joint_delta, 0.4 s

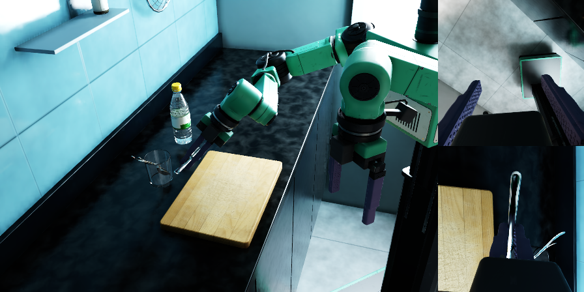R joints 64 40 -72 103 30 -85 15, 617 -175 175, 65 -19 -74, 48 -65 59, 8. L joints 123 56 -98 99 112 -106 44, 463 262 316, 0 0 -100, 0 -100 0, 80. Torso joints 869. Camera 861 695 813, -30 -78 -55, -91 40 -7

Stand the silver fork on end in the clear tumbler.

R390617562561301626758492 L500500500500499500500500
